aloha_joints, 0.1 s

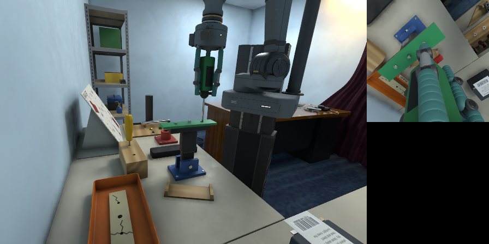R joints -38 78 -4 123 -18 71 58, 371 -52 1103, 3 0 -100, -89 46 -2, 48. Torso joints 813. Base. Camera 908 242 1169, -78 -55 -28, -59 81 5
[-0.660, 1.353, -0.078, 2.150, -0.322, 1.237, 1.009, 0.38, 0.813, 0.000, 0.000, 0.000]

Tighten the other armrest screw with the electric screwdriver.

[-0.672, 1.344, -0.059, 2.158, -0.355, 1.218, 1.054, 0.30, 0.812, 0.000, 0.000, 0.000]
